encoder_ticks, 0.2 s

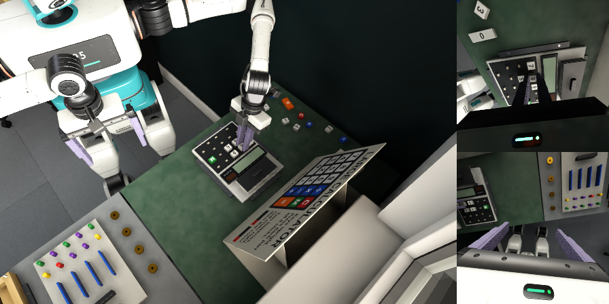R joints 110 12 -86 97 -69 96 -93, 373 8 254, 0 0 -100, 0 -100 0, 128. L joints 96 84 -109 115 -87 69 136, 376 366 47, 6 -19 -98, 95 30 0, 18. Torso joints 293. Base. Camera 874 121 905, -49 19 -85, 41 91 -3
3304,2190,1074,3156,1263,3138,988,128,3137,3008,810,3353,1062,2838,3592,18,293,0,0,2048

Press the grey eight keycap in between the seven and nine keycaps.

3304,2189,1074,3155,1263,3138,987,128,3124,3005,804,3349,1055,2821,3590,0,293,0,0,2048
